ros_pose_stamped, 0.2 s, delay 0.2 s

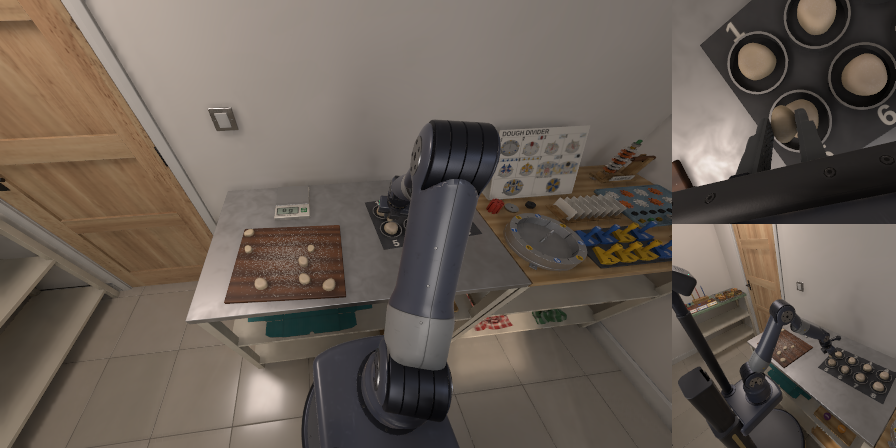R 571 -174 85, 37 -13 -92, -34 -94 0, 26. Base. Head -10 48. Camera 19 139 707, 66 -12 -74, -18 -98 0
pose: {position: {x: 0.5714, y: -0.1739, z: 0.0854}, orientation: {x: 0.965, y: -0.170, z: 0.198, w: 0.034}}
gripper: {position: 0.0256}
base: {forward: 0.0000, left: 0.0000, turn_left: 0.000}
head: {pan: -0.176, tilt: 0.839}

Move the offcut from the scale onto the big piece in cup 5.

pose: {position: {x: 0.5640, y: -0.1858, z: 0.0798}, orientation: {x: 0.965, y: -0.170, z: 0.197, w: 0.036}}
gripper: {position: 0.0242}
